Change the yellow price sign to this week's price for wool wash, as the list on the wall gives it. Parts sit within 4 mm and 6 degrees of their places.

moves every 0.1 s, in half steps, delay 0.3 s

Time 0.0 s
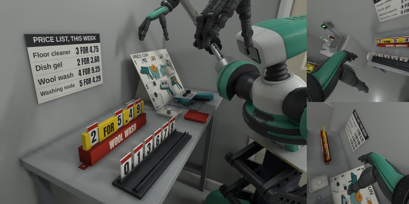C520 R502508478500600500405500470096t515488623i521606624m504606625r487607622l472604602e577511527 L535504351499600500595501530096t515512623i521394624m504394625r487393622l472396602e607509312

hold
B503500500
B510500500
B519500500
B526500500
B529500500
B527500500
B520500500
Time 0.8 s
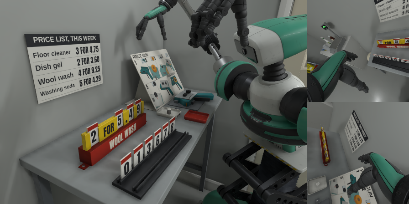C520 R498507476500600500405500470096t515488623i521606624m504606625r487607622l472604602e574511526 L531504350499600500595501530096t515512623i521394624m504394625r487393622l472396602e604509311

R506496502 B511500500
hold
hold
hold
hold
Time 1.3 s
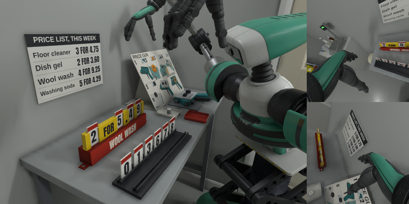C520 R487508473501600500405500470096t515488623i521606624m504606625r487607622l472604602e563511523 L520505347500600500595500530096t515512623i521394624m504394625r487393622l472396602e593509308

hold
hold
Li501500500m501500500r500516501l500505502
Li502500500r500543492l502529507
Lm502500500r502563465l506558492
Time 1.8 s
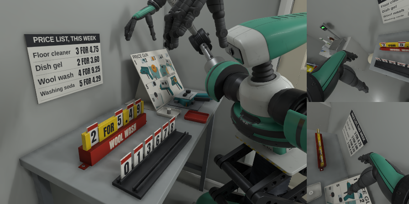C520 R487508473500600500405500470096t515488623i521606624m504606625r487607622l472604602e563511523 L520505347500600500595501530096t515512623i521394624m504394625r487393622l472396602e593509308

Li502500500r503550448l507559464
Lr503524456l505535455
Ll501508466
Ll500500486
Lt500499500i500504501m500502500r500499496l500500494
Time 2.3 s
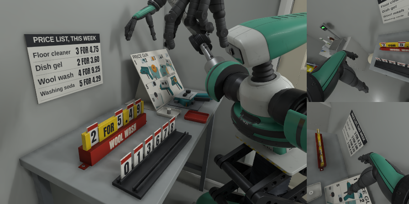C520 R487508473500600500405500470096t515488623i521606624m504606625r487607622l472604602e563511523 L520504347499600500595501530096t515512623i523395624m506394625r490460581l479460584e593509308

L487510507500502500500t500493501i500510501m500507500
L467524515500504500500t500489501i500514501m500512500
L444542525500514500500t500485501i500512500m500512500
L426554532500524502500t500487500i500511500m500512500
L416560535500530504500t500488500i500511500m500512500
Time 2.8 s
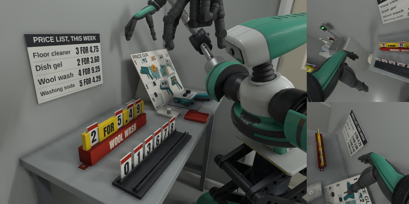C520 R488508473500600500405500470096t515488623i521606624m504606625r487607622l472604602e563511523 L519506348499600500596501529093t515508624i524402626m506398625r490460567l478461560e592509308

L416562535500532504500t500486500i500512500m500512500e458522507
L417562537500532504500t500486500i500511500m500512500
L417562537502532504500t500489500i500512500m500512500
L415562537502532504500t500491500i500512500m500512500
L415562537502534504500t500491500i500513500m500512500
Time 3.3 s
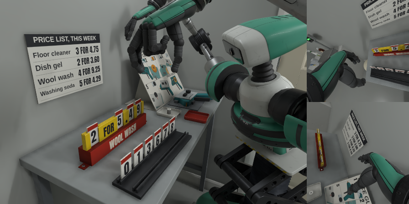C520 R487508473500600500405500470096t515488623i521606624m504606625r487607622l472604602e563511523 L499520356498600500600502507054t515488624i524421626m506417625r490459566l478461560e583514309

L415562537500534504500t500491500i500506500m500512500
L415562537500532504500t500491500i500505500m500505500
L415564537500532504500t500497500m500504500e447530540
L417564537502532504500t500496500
L422566532502530504500t500497499i500503499m500504499r500500499
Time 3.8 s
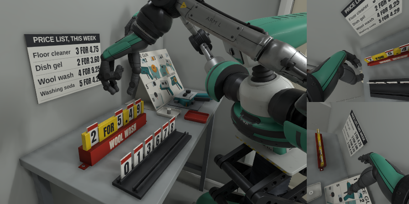C520 R487508473500600500405500470096t515488623i521606624m504606625r487607622l472604602e563511523 L478536365497600501598503478022t515473624i524436626m506436626r490459566l478461560e569522315

L428572530500524504500t500499500i500500499m500501500r499500500
L446568522500514504500t500499500
L465558515i500499500
L484536505
L496518502500500502500l501500500
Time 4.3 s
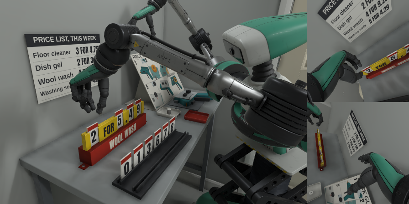C520 R487508473500600500405500470096t515488623i521606624m504606625r487607622l472604602e563511523 L458553374496600502589505455014t515468624i524439625m506439625r490460566l478461560e555531326

R502498500 L500506500
hold
hold
hold
hold
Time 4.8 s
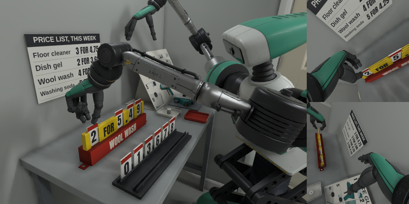C520 R488508473500600500405500470096t515488623i521606624m504606625r487607622l472604602e563511523 L455560375495600503589506454014t515468624i524439625m506438625r490460566l479461560e553536329

hold
L502496500
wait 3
L504506504
L507514508498502502500
L504518506
L502518504t500497500i500502500m500503500
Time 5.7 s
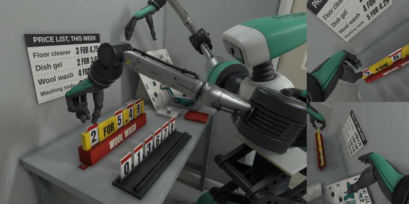C520 R487508473500600500405500470096t515488623i521606624m504606625r487607622l472604602e563510523 L455560375495600503589506454014t515468624i524439625m506438625r490460566l479461560e553535328

L500518502t500495500i500504500m500505500
L500516500m500505500
L500510500t500495500i500504500m500505500
Lt500496500i500504500m500505500
Lt500496500i500504500m500505500
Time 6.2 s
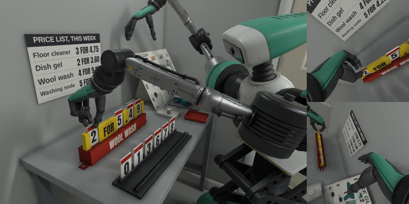C520 R487508473500600500405500470096t515488623i521606624m504606625r487607622l472604602e563511523 L456564376494600502588507454010t515466624i524440625m506441626r490460566l479461560e553537327

Lt500500499i500504500m500501499
Lt500501499i500505500m500500499
Lt500494498i499501499m500503498
Lt501487497i499502499m500506498r500500497l500500498
L500494500t501482495i498504498m500508497
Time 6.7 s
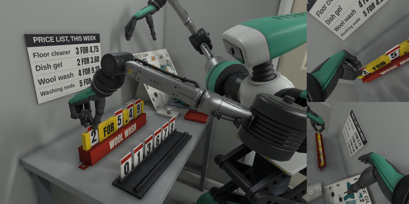C520 R488508473500600500405500470096t515488623i521606624m504606625r487607622l472604602e563510523 L456565376494600502588507454002t515462625i524445625m506446626r490460566l479461560e553538326

L502484500i498506498l501500497
L500470500i498507497m499509496r500500497l501499497e501480508
L500452500
L500440500r500500497l501500498
L502432502r500500497l500500498
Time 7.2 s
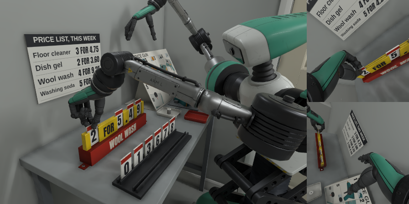C520 R487508473500600500405500470096t515488623i521606624m504606625r487607622l472604602e563511523 L456564376494600502588507454000t515460624i523446626m507446626r490460564l479461558e553538327

L510436501
L522448502i499506498r500499497l500500498
L544464503
L575484506r500499498l500499498e539488439
L599494508500502498500e552490426
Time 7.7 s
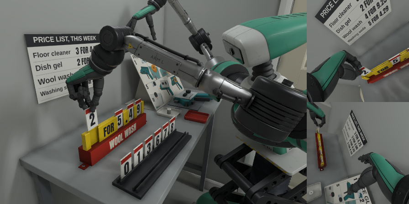C520 R487508473500600500405500470096t515488623i521606624m504606625r487607622l472604602e563511523 L456550376494600502588506454000t515460625i523446625m506447626r490460560l479460554e553531331

L611498509e554496427
L613498511502504498500t501486495i499507497m499509495r500499499l500499499e559496433
L613500513
L613502511500504498500
L613504511r500499499
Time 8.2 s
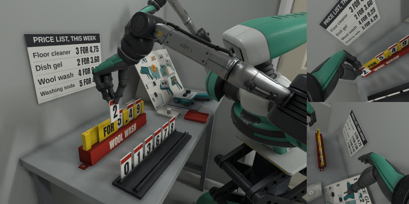C520 R488508473500600500405500469096t515488623i521606624m504606625r487607622l472604602e563510523 L475545378494600502588507453000t515460625i523445625m506447626r490459557l478459552e563528317

L605520510
L591544511502504496500e545516462
L571570508e539522467
L548590504
L528592502500502498500
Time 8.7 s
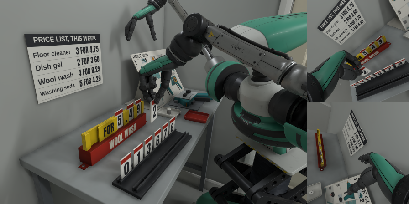C520 R488508473500600500405500469096t515488623i521606624m504606625r487607622l472604602e563511523 L503547381493600502587507451000t515460625i524446625m506447625r490457556l478458551e577529304

L512578501
L504550502
L502526500
L502510500
L500502500
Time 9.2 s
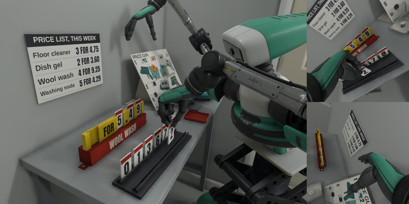C520 R487508473500600500405500470096t515488623i521606624m504606625r487607622l472604602e563511523 L514567382495600503586506449000t515460625i524446625m506447625r490457556l478458551e584536298

hold
hold
hold
L500500500500504502500
L502504498496512502500
L502506498496514502500
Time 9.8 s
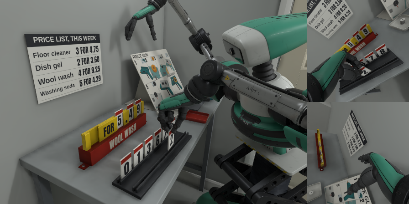C520 R487508473500600500405500470096t515488623i521606624m504606625r487607622l472604602e563511523 L515570382495600503586506449000t515460625i524446625m506447625r490457556l478458551e584538297

L502510498498510502500
L500512500
L500512500
L500510500
L502512500
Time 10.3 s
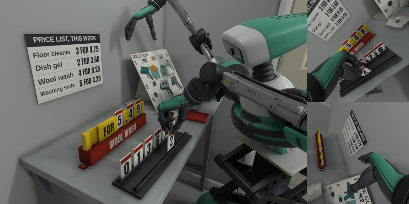C520 R487508473500600500405500470096t515488623i521606624m504606625r487607622l472604602e563511523 L515572382494600502582506443000t515460625i524446625m506447625r490457556l478458551e584539297

L502510500
hold
hold
hold
L500500500t500492498i499503499m500505498
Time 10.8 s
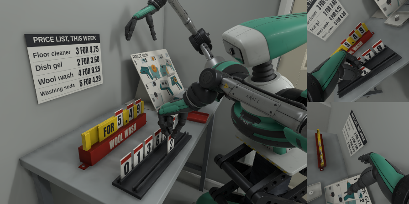C520 R488508473500600500405500470096t515488623i521606624m504606625r487607622l472604602e563511523 L515575382493600502581506442000t515460625i524446625m506447625r490457556l478458551e584541296

L500502500t500499500i500501500m500501500e502490502
Lt500501500i500499500m500499500e502490502
Lt500501500i500498500m500498500
Lt500502499i500498499m500498499
L500498500t500502500i500497500m500497500
L500488500t500506500i500494500m500493500r500502502l500501501
L500472502t500505500m500494500r500502506l501502505
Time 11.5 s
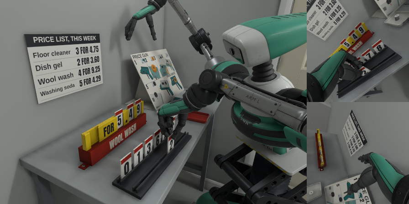C520 R488508473500600500405500470096t515488623i521606624m504606625r487607622l472604602e563511523 L515575382493600502582506442003t515462625i524444625m506445626r490457556l478458551e585539296

L494450506500498500500i500497500r500500505l500501504
L485434517500496500500r500501504l501501503
L465436537500494500500r500500502l500500502
L446448558500494500500r500500502
L432470574500492500500r500500502l500500502e423466570
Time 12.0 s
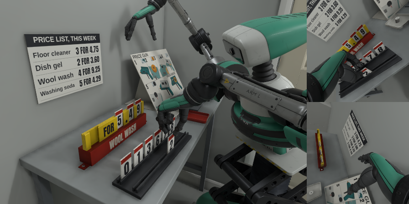C520 R488508473500600500405500470096t515488623i521606624m504606625r487607622l472604602e563511523 L514570382494600502582506443015t515468625i524438625m506438625r490459560l478460555e584538297

L424486580500490500500r500500502e424470578
L420496585500490500500r500500502l500500502e428476584
L418498585502490502500r500500502e433484590
L420500585502492502500e441490591
L424502578502492502500l501500501e447496592
